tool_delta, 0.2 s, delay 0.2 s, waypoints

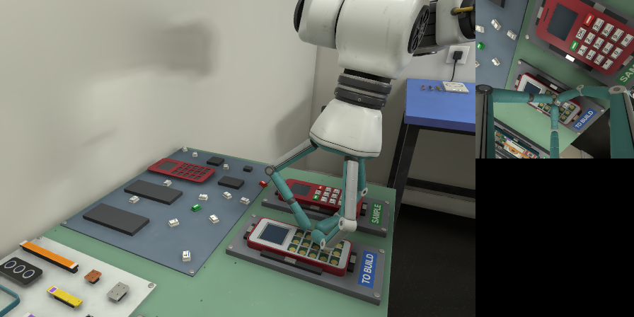R 96 299 348, -22 97 -10, 87 15 -47, 12, tips 0 -11 166, 11 6 167, -12 6 168. Base. Camera 1105, 0 43 90, 100 1 0

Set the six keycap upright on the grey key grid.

R502503500500506500498t500500500i499500499m502499500 B500499500
